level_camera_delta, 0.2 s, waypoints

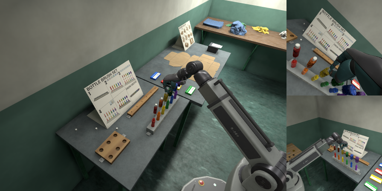R 186 631 763, 0 100 0, -83 0 55, 0, tips 17 41 122, 21 54 121, 6 36 87, -8 31 78, -18 32 70. Base. Camera 874, 4 66 75, 100 -6 0

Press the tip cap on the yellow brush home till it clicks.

R500486500t500499500i500501500m500500500r500500500l500500500 B500500500
